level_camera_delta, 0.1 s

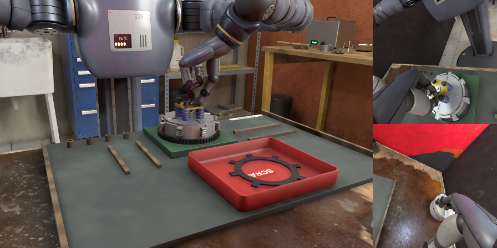R -344 -29 504, 0 100 0, 1 0 -100, 96, tips 15 -12 123, 21 106 124, 4 106 125, -13 107 122, -28 104 102. L 30 160 658, 0 100 -1, 95 -1 -30, 0, tips 12 -46 121, 16 -56 125, 7 -45 63, -10 -43 56, -22 -42 51. Camera 268, 1 31 95, 100 -2 0

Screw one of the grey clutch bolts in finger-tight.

R501500501500500500500 L503501506502556499500t505494498i502511496m500500500r500500500l501501501
